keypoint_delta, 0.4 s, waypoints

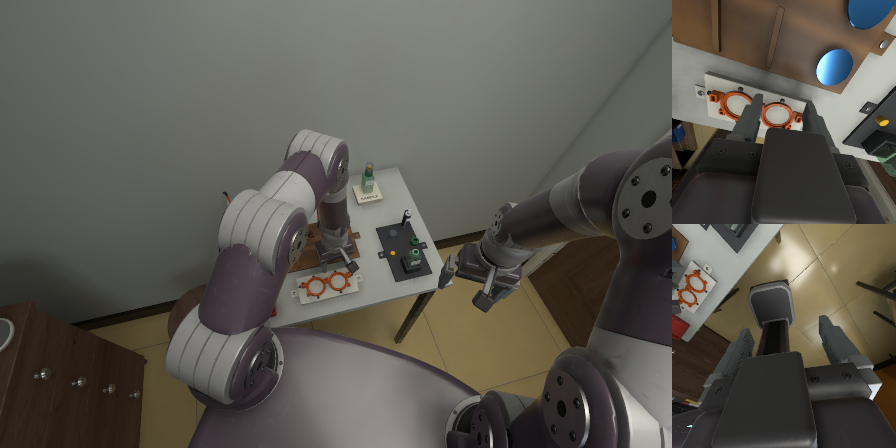R 267 620 255, 0 100 0, 96 0 -29, 94. L -5 875 435, 0 100 1, 93 0 36, 58. Base. Camera 932, 0 84 55, 100 0 0

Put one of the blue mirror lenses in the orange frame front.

R500500501 L534501572492500513505499487 B500500500
